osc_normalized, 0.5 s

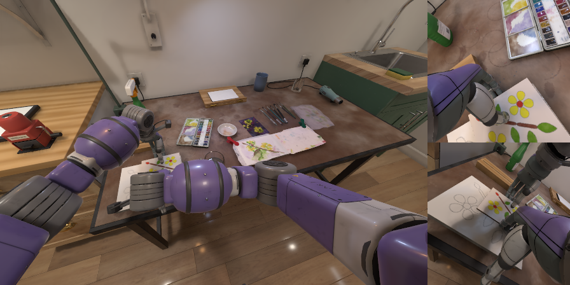R 439 84 30, -7 0 -100, 100 0 -7, 96, tips 15 -12 123, 21 106 124, 4 106 125, -13 107 122. L 608 81 26, -42 -1 -91, -91 -2 42, 36, tips 15 -21 125, 21 -73 125, 4 -73 126, -12 -73 122. Base. Camera 176 -22 522, 66 -19 -72, -28 -96 0

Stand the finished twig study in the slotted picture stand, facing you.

[0.000, 0.000, 0.000, 0.000, 0.000, 0.000, -1.00, 0.000, 0.000, 0.000, 0.000, 0.000, 0.000, 0.000, 0.000, 0.000, 0.000, 0.000, 0.000, -0.011, 0.000, 0.102, 0.000, 0.000, 0.000, 0.25, 0.000, 0.000, 0.000, 0.000, 0.000, 0.000, 0.000, 0.000, 0.000, 0.000, 0.000, 0.000, 0.000, 0.000, 0.000]
